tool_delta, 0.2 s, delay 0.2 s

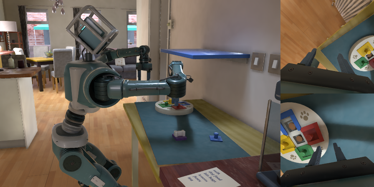R 201 370 1258, 0 100 0, 21 0 -98, 40. L 26 299 1561, 0 100 0, 74 0 -67, 70. Base. Camera 459, 0 24 97, 100 0 0

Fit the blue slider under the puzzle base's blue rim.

R521600500500500514500 B500500500
